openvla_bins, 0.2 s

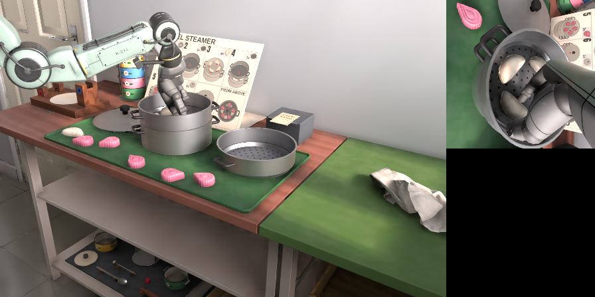R -125 -95 1245, 38 92 15, -33 -2 94, 26, tips 19 24 149, 20 87 150, 8 53 87, -14 49 78. Camera 558, 1 -90 -43

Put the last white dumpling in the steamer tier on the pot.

128 128 128 128 128 128 52 128 129 128 128 128 128 128 128 131 128 128 128
